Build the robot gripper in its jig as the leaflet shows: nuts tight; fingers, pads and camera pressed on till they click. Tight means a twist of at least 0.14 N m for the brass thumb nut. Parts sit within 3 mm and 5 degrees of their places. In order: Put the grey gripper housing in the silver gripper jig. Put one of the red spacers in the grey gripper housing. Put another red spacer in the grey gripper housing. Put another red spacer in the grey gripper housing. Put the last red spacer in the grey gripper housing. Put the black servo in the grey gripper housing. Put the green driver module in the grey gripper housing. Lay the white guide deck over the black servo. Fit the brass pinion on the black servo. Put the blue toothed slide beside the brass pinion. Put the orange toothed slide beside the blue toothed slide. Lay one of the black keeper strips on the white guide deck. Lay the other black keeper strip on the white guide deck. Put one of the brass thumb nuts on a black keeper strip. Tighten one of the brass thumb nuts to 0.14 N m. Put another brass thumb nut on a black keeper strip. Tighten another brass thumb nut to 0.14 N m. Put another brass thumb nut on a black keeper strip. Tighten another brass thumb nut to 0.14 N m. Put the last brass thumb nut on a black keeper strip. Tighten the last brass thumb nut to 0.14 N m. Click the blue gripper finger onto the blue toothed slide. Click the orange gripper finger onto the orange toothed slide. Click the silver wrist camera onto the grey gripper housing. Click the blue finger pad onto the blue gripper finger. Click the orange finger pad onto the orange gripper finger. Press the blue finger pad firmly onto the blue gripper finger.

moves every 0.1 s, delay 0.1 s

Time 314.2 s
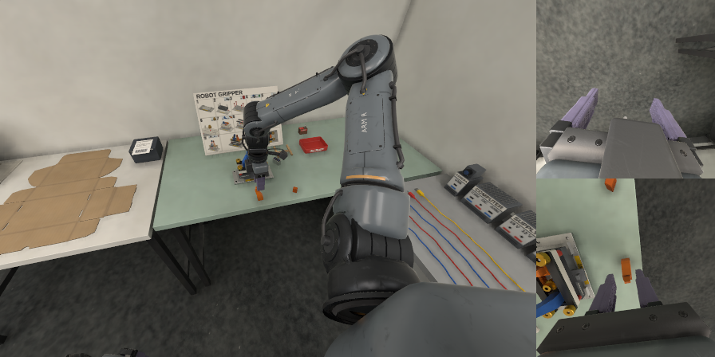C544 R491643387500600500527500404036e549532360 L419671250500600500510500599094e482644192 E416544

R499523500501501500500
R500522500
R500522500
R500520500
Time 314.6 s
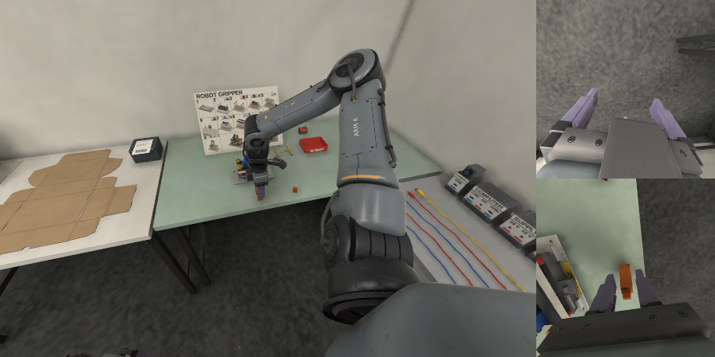C544 R491653387500600501526501403036e547538363 L419671250500600500510500599094e482644192 E416544

R500517500e494508504
R500510500
hold
hold
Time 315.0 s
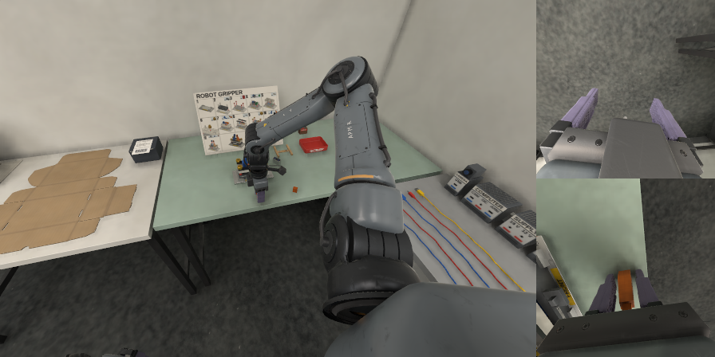C544 R490659389500600501526501403036e544541367 L418670252500600500510500599094e482643194 E416544

hold
hold
R500500500500500500464
hold
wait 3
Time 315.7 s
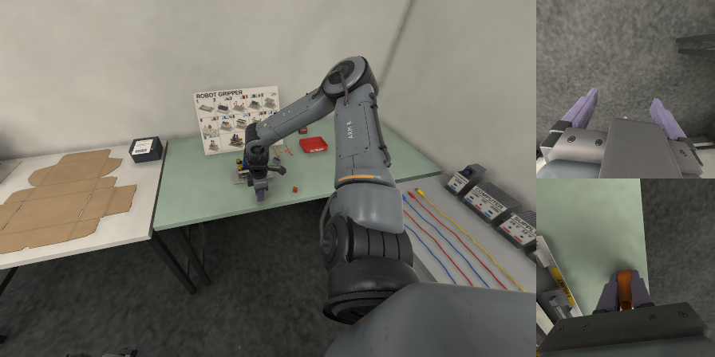C544 R491659387500600501526501403022e544541365 L419671250500600500510500599094e482643192 E416544

hold
R500494502
R500485506
R499476515
R498470526500501500500
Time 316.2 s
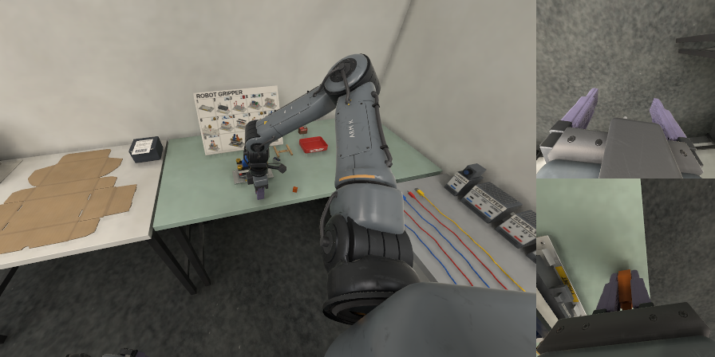C544 R490655390500600501526501403022e544539366 L418670252500600500510500599094e481643194 E416544

R498468534
R498469538
R498471540
R498473541500501500500
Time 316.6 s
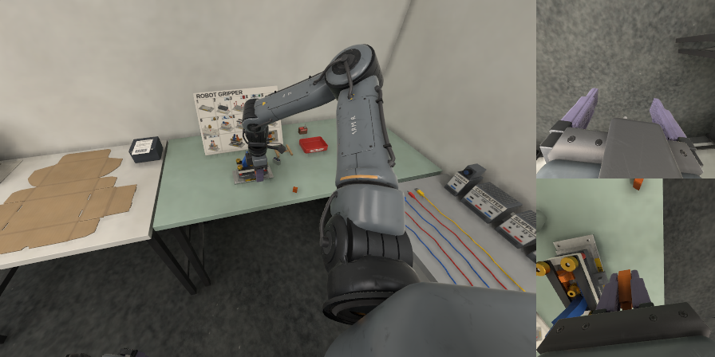C544 R489642404500600501525501403022e543535365 L418670252500600500510500599094e482643194 E416544

R497480541
R497492540501501500500
R498504531
R500512517
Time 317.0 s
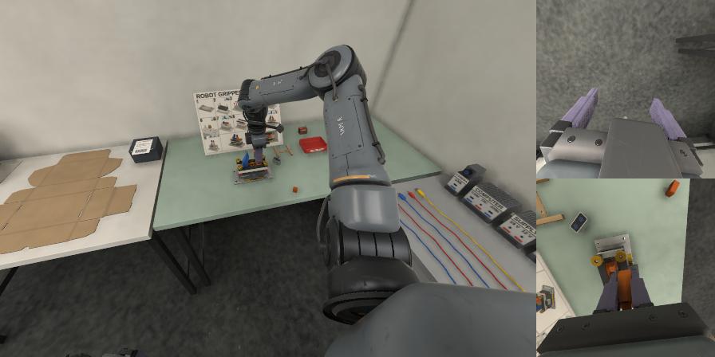C544 R489634420500600500524500403022e534537364 L419671250500600500510500599094e482644192 E416544

R500512507
R500506502
hold
hold
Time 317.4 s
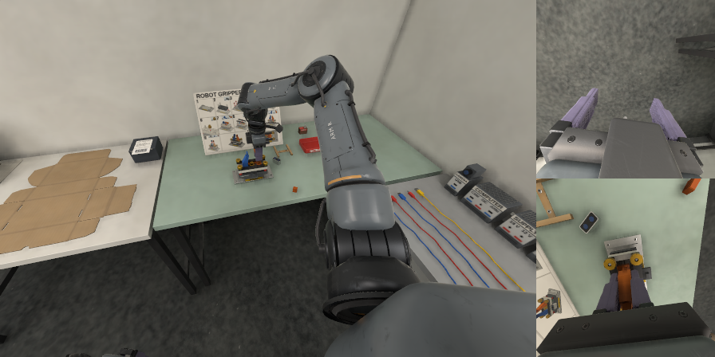C544 R488637427500600501523501403022e530540368 L418670252500600500510500599094e481643194 E416544

hold
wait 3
R500501500
R500503500
R500504500
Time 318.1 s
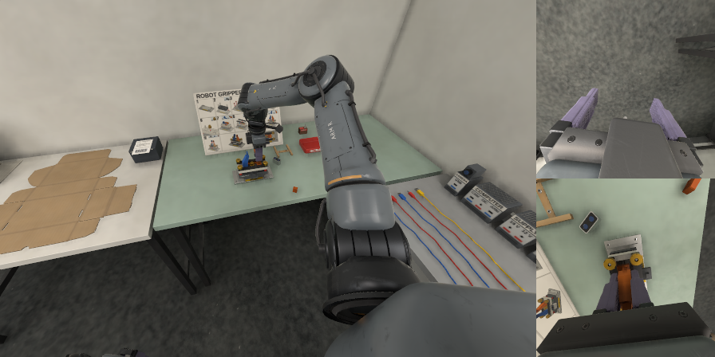C544 R489638425500600501523501403022e531541366 L419671250500600500510500599094e482643192 E416544

R500505500
R500505500
R500504500
R500504500
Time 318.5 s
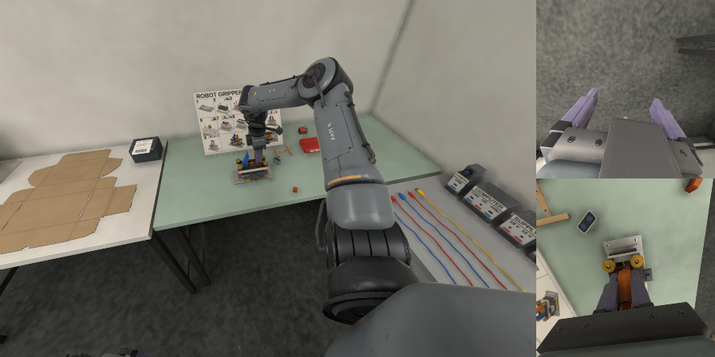C544 R488640427500600501523501403022e530541368 L418670252500600500510500599094e481643194 E416544

R500505500
R500505500e497500500
R500505500
R500503500
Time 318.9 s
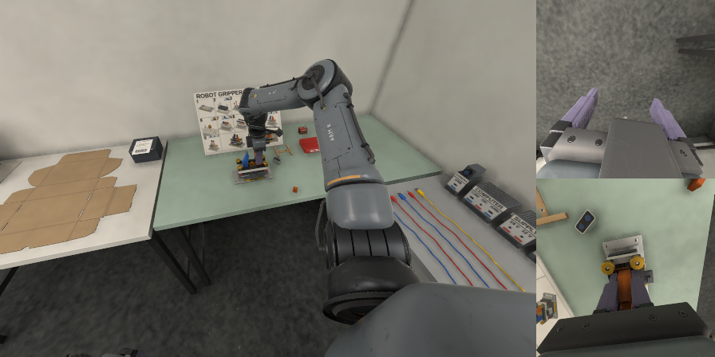C544 R488642427500600501523501403022e530542368 L419670252500600500510500599094e481643194 E416544

hold
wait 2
R500503500
R500506499
R501508498
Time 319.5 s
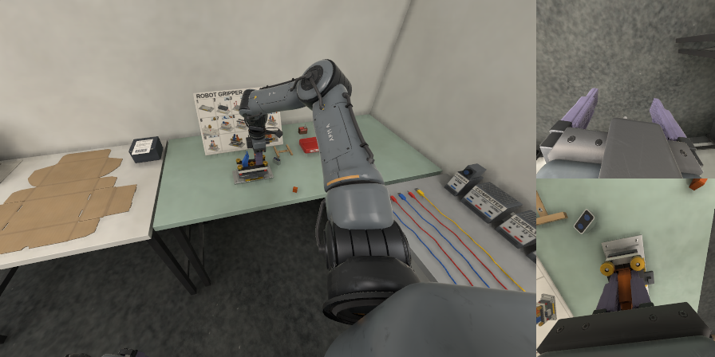C544 R488643427500600501523501403022e530542368 L418670252500600500510500599094e481643194 E416544

R501510497
R502510497
hold
R501505499
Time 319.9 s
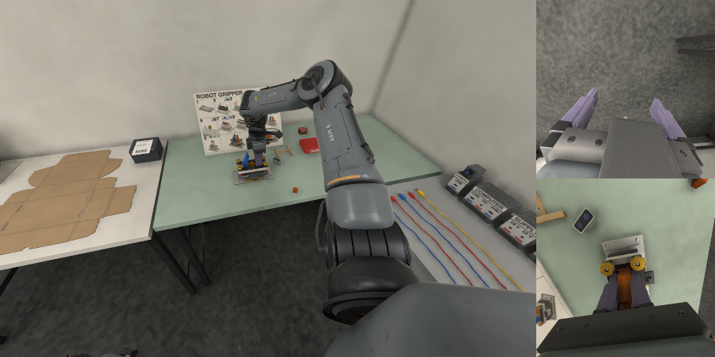C544 R488644425499600501523502403022e531544366 L419671250500600500510500599094e482644192 E416544

R501501500
R501499500
R501497500
hold
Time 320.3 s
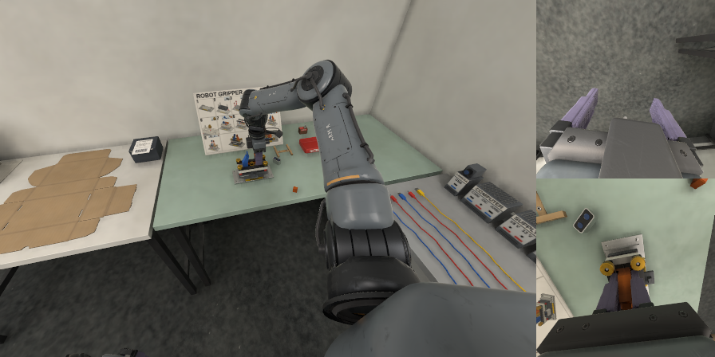C544 R488643427499600501523501403022e530543368 L418670252500600500510500599094e482643194 E416544

hold
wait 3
R500498501500500500510
R500498501500500500506
hold
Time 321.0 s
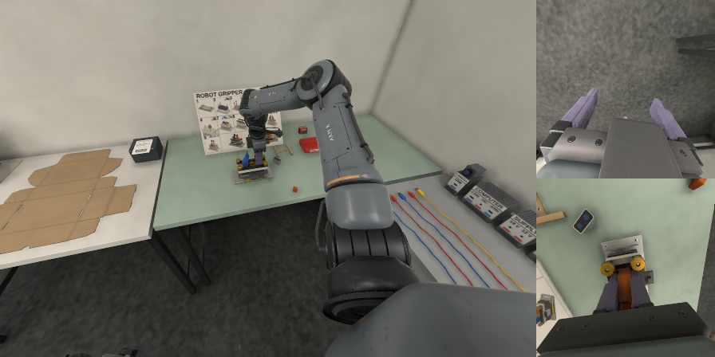C544 R488642427499600500523501403022e530543368 L418670252500600500510500599094e481643194 E416544

hold
hold
hold
R500495499
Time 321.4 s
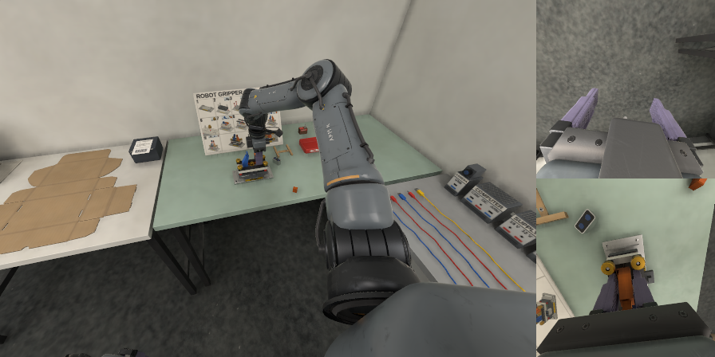C544 R488642427499600501523501403028e530542368 L418670252500600500510500599094e481643194 E416544

R500484499
R500473500
R500465501
R501462502500499499500
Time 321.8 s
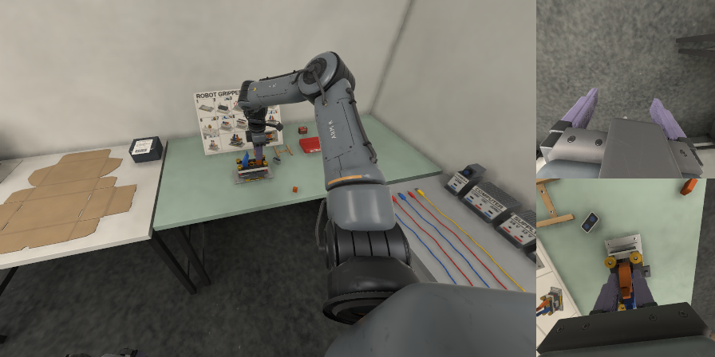C544 R488633427500600501523501403028e530539367 L418670252500600500510500599094e481643194 E416544

R504461504500497499500
R511475510500491500500
R521500519499484500500
R528521525499480500500
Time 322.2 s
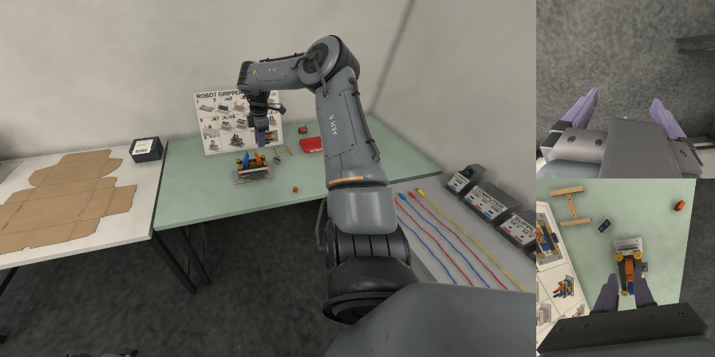C544 R491620431500600501533501406028e529531363 L418670252500600500510500599094e482643194 E416544

R527532525500480500500
R525536523500480500500
R524537523500481500500
R520535520501485500500
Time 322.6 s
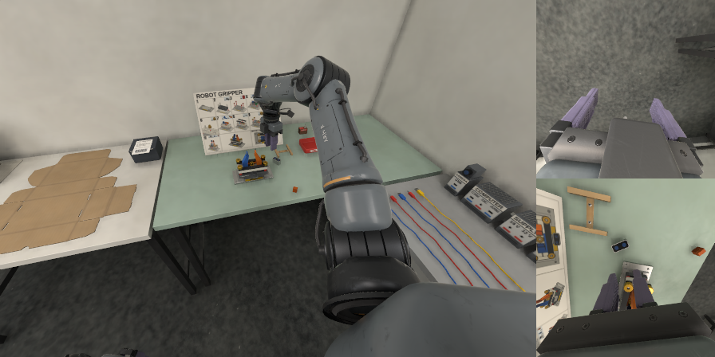C544 R503634442500600500561500421028e528540367 L418670252500600500510500599094e481643194 E416544

R513533513501490500500
R507528506500494500500
R502522502
R500514501501500500500
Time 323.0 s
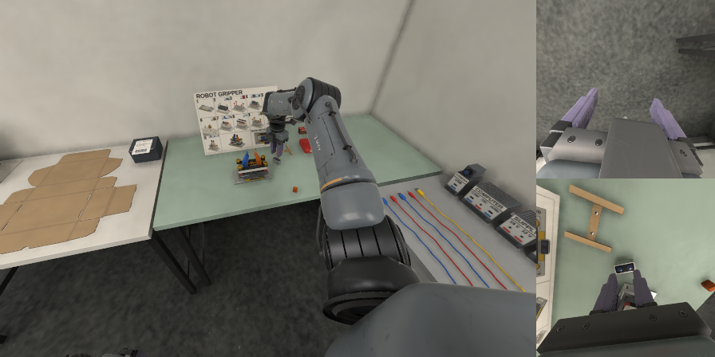C544 R509647446500600499571499430028e527551371 L418670252500600500510500599094e481643194 E416544

hold
R500501500
hold
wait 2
R500500500500500500530
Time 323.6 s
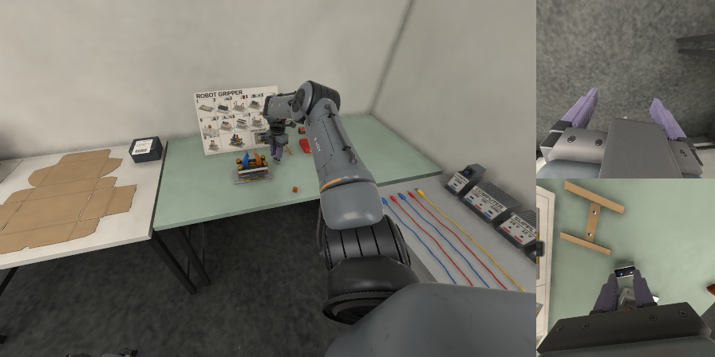C544 R509650446500600500571500430028e527553372 L418670252500600500510500599094e481643194 E416544

hold
hold
hold
hold
hold
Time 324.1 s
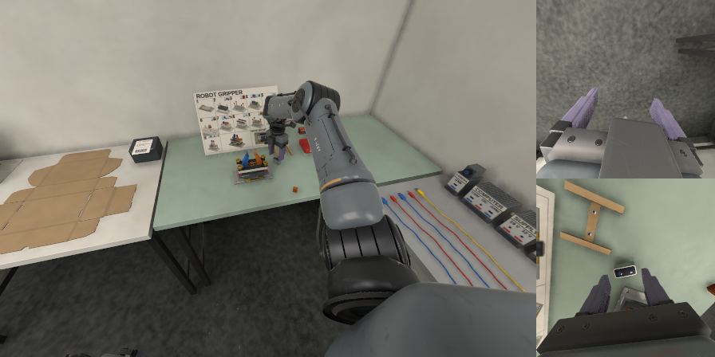C544 R509650446500600500571500430058e527553372 L418670252500600500510500599094e481643194 E416544

R500504500
R500512501500498500500
R500517500
R500517500
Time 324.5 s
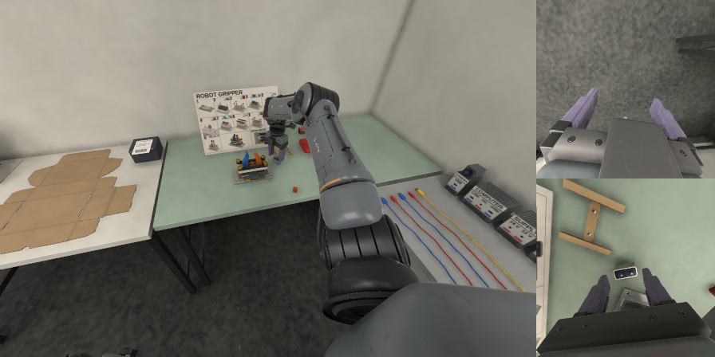C544 R509653447500600500572500431058e527555372 L418670252500600500510500599094e481643194 E416544

R500511500
R500505500
hold
hold
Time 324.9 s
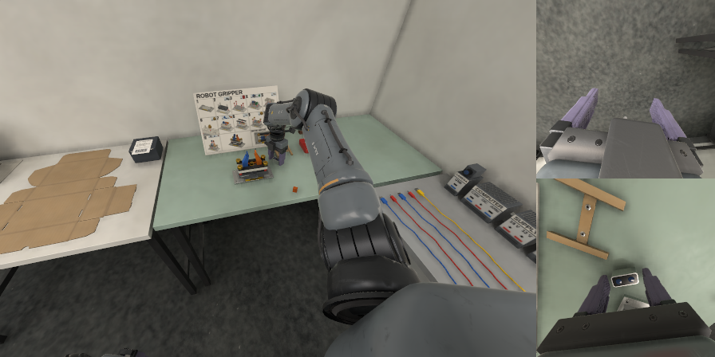C544 R509658447500600500572500431058e526558373 L418670252500600500510500599094e481643194 E416544

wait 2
R500500500500500500460
R500500500500500500460
R500500500500500500460
hold
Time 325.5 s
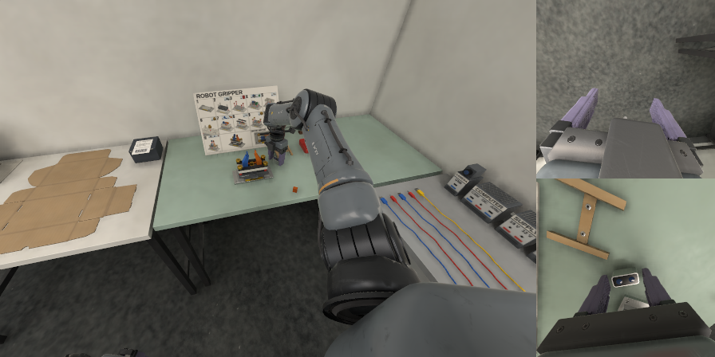C544 R509658447500600500572500431050e526558372 L418670252500600500510500599094e481643194 E416544

R500500500500500500460
R500500500500500500490
R499493499500499500490
R498480497500497500490
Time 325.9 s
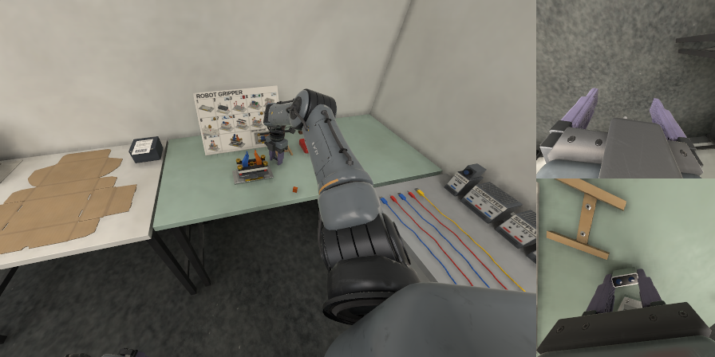C544 R509657446500600500572500431041e526558372 L418670252500600500510500599094e481643194 E416544

R494467494500494500500
R490457488500489500500
R487452482500485500500
R484451478499481500500
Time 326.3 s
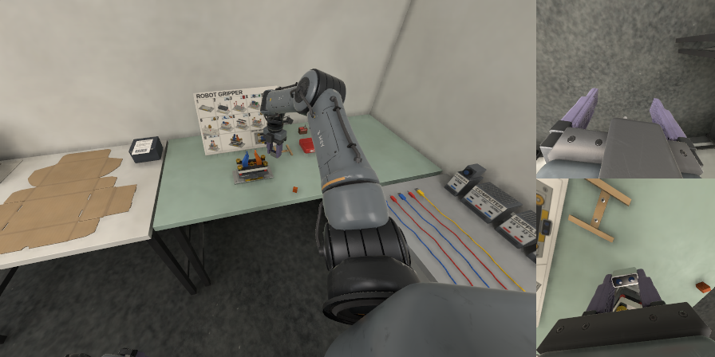C544 R505642442500600501581501441041e528547370 L418670252500600500510500599094e481643194 E416544

R482455474499478499500e494456478
R478459470499475499500e493457475
R474468466499471500500e494463476
R471480462499467500500e493470477
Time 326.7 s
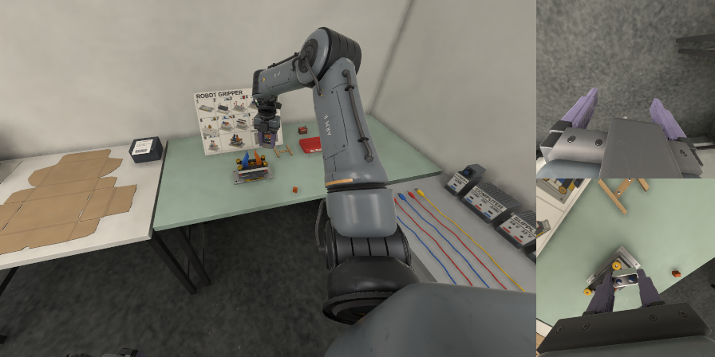C544 R497623428500600501596500473041e528528358 L419671250500600500510500599094e482643192 E416544

R472500463500468500500e491481483
R477522469500474500500
R484535478499482500500
R491536489499490500500
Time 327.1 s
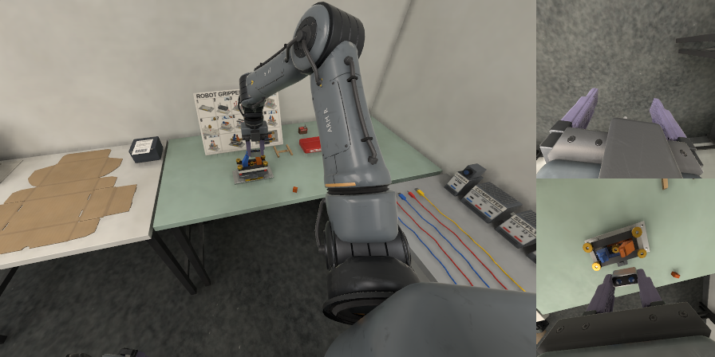C544 R486627413500600500599500517041e524519351 L419671250500600500510500599094e482643192 E416544

R496531496500496501500
R499526499
R499523499
R499520500
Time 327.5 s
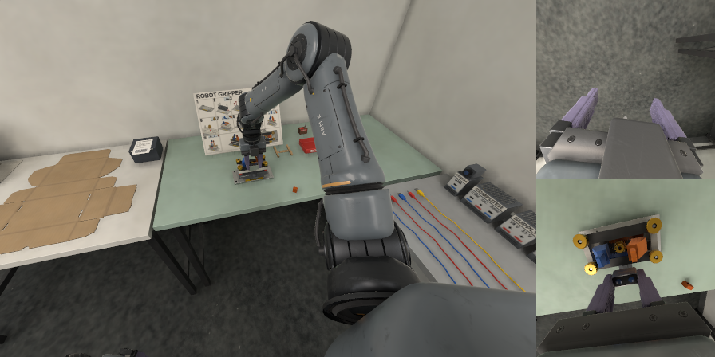C544 R484640411500600500597500523041e522525356 L419671250500600500510500599094e482643192 E416544

R500514500
R500505500
hold
hold
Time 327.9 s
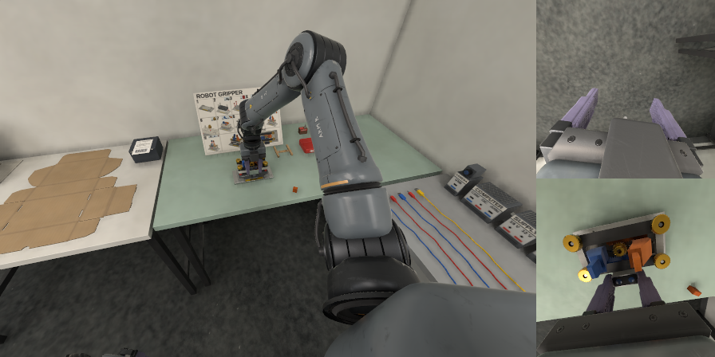C544 R484645411500600500597500523041e521529358 L419671250500600500510500599094e482643192 E416544

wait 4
R500501500
R500503500500499500500
R500504500
R500504500
R500505500
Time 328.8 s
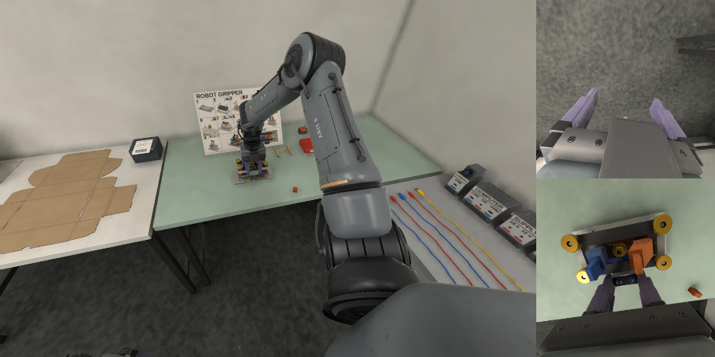C544 R484646411500600500597500524041e521529358 L419671250500600500510500599094e482643192 E416544

R500505500
R500504500
R500504500
R500504500
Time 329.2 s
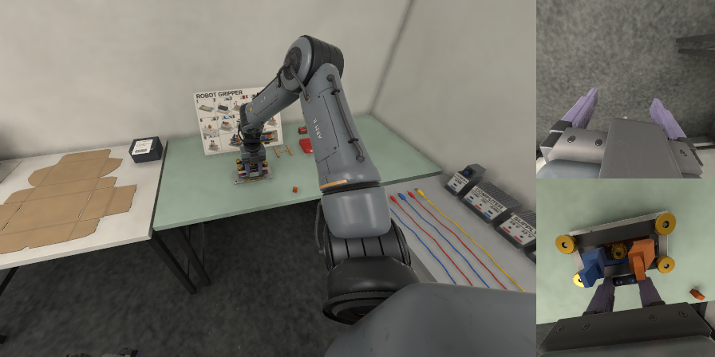C544 R484649411500600500597500524041e521531359 L419671250500600500510500599094e482643192 E416544

hold
hold
R500503500
R501506499
R501509498
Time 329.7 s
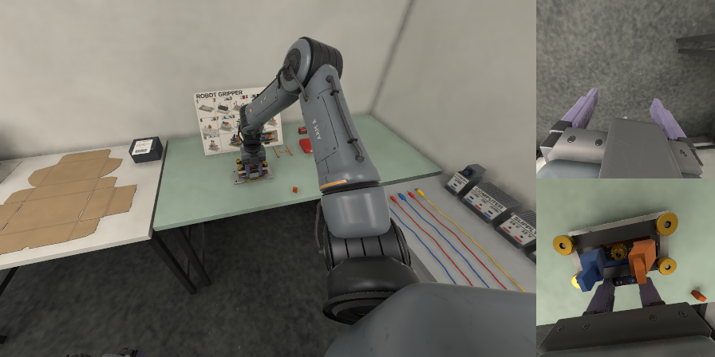C544 R484649411500600500597500524041e520531359 L419671250500600500510500599094e482643192 E416544

R502511497
hold
hold
R501506499
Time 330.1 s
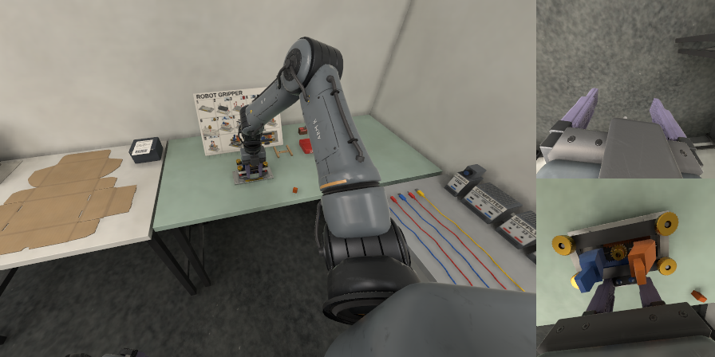C544 R484650411500600501597500524041e521531359 L419671250500600500510500599094e482644192 E416544

R500501500
R500499500
R500498500
R500497500
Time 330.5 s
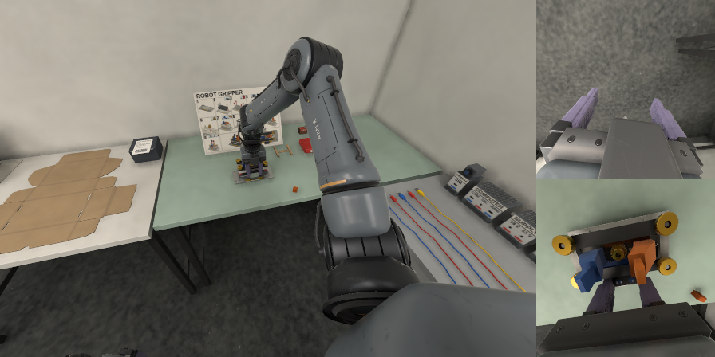C544 R484649413500600500597500524041e520531361 L418670252500600500510500599094e481643194 E416544

hold
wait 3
R500500500
hold
hold
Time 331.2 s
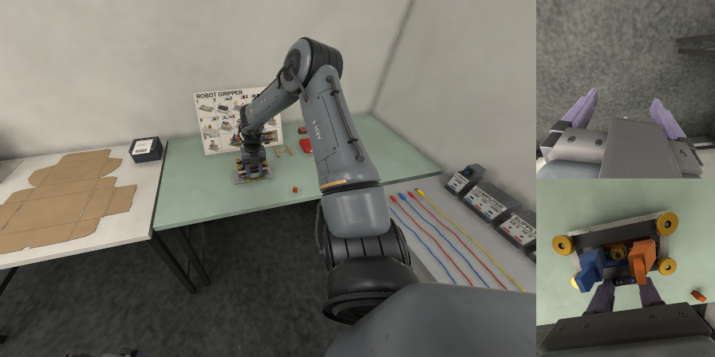C544 R484650411500600500597500524041e521531359 L419671250500600500510500599094e482643192 E416544

hold
R500500500500500500510
R500500500500500500509
hold
hold
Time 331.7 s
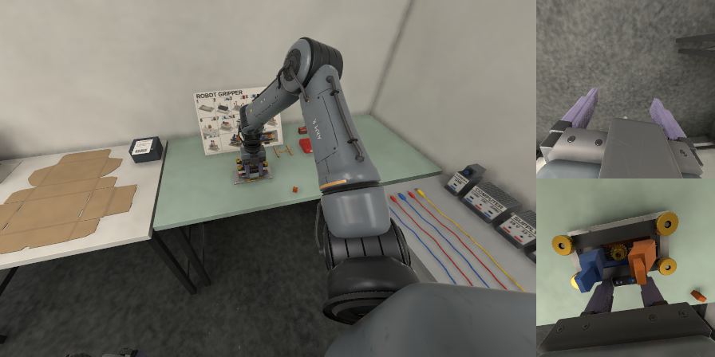C544 R484650411500600500597500524051e521531359 L419671250500600500510500599094e482643192 E416544

R500494500
R500482500
R502470501500501500500
R508462501500502500500
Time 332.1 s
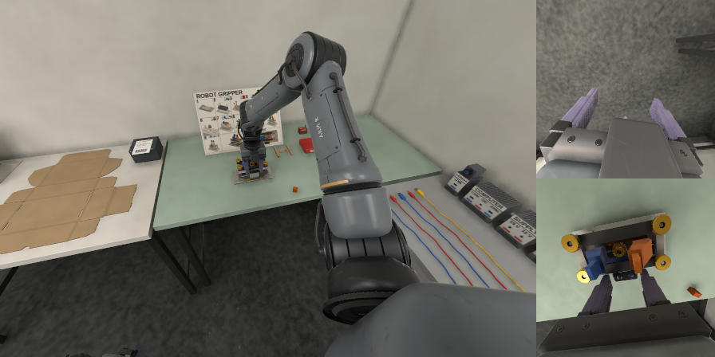C544 R484644411500600500597500524050e521529358 L419671250500600500510500599094e482643192 E416544

R519465502500505500500
R536481505500510500500
R550496506499514499500
R555502506499514499500
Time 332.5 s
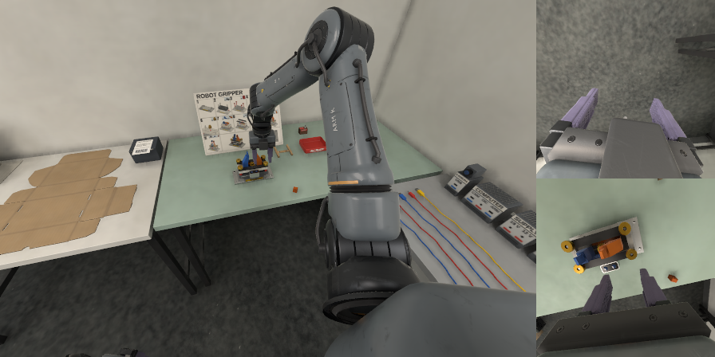C544 R496633413499600500599500512050e529521353 L419671250500600500510500599094e482644192 E416544

R554504506500514500500
R553506506500515500500
R553508506500515500500e522501499
R553508506500514500500
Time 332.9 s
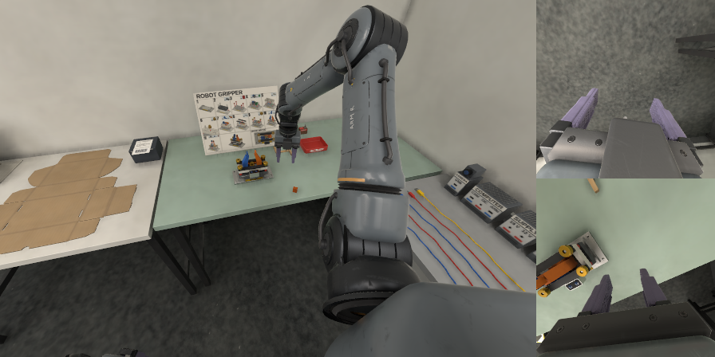C544 R520635416500600500599500489050e542520353 L419671250500600500510500599094e482644192 E416544

R553507506500514499500
R553508507500514499500
R553508507500514500500
R553508506500514500500
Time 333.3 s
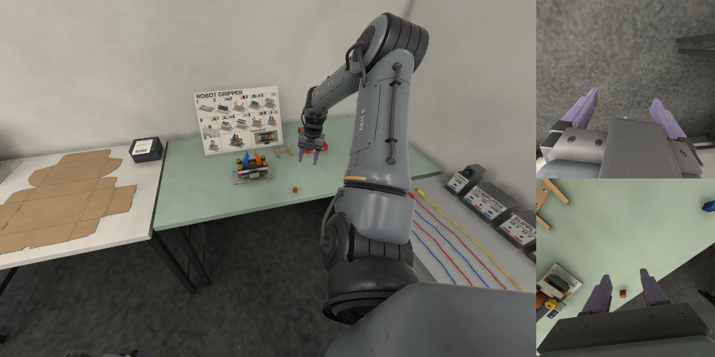C544 R544638419500600500595500468050e552522353 L419671250500600500510500599094e482644192 E416544

R553508506500515500500
R553508506500515500500
R553508506500514500500
R552508507501514499500
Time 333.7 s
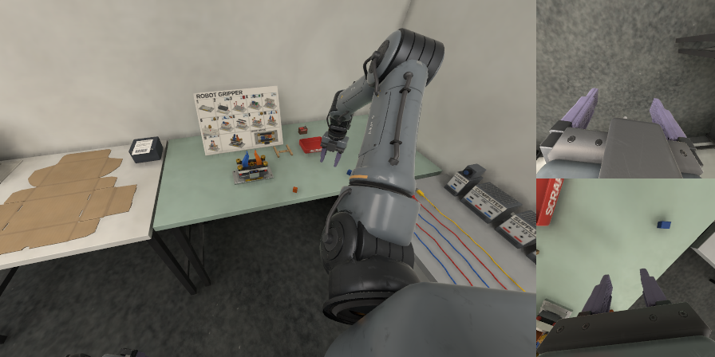C544 R568642421499600499585500447050e561528354 L419671250500600500510500599094e482644192 E416544

R550509506501514499500
R546513505500512500500
R536516504500509500500
R521518503500506499500
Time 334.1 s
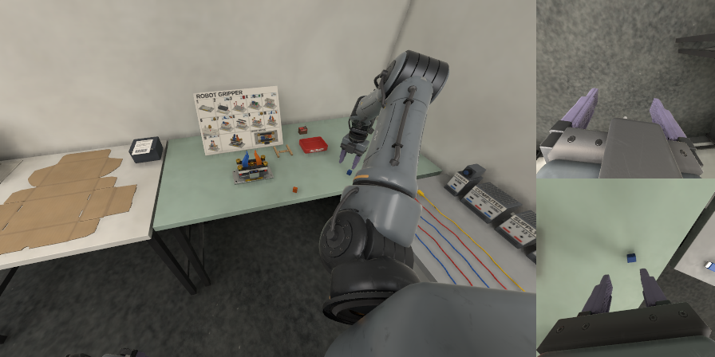C544 R590647424499600500573500431050e570536355 L419671250500600500510500599094e482644192 E416544

R508515501
R501508500
hold
hold
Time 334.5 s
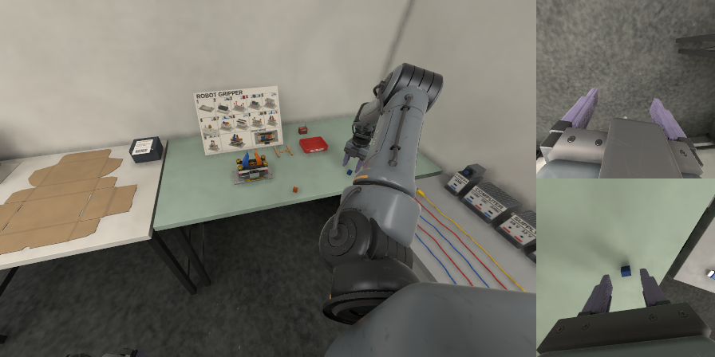C544 R593652424500600500570500429050e572542357 L419671250500600500510500599094e482644192 E416544

hold
hold
R501508500500500500484
R501516500
R500518500
